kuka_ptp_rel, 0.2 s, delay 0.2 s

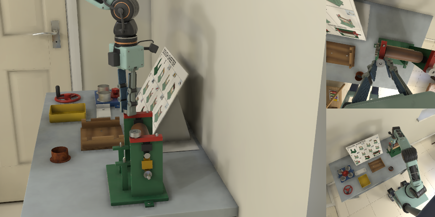R joints -8 39 -26 83 17 62 133, 586 -92 205, -1 -1 -100, 44 -90 1, 28. Torso joints 404. Base. Camera 477 -1395 658, 15 93 -33, 99 -16 -1

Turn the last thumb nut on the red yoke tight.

GRIP(39.3)
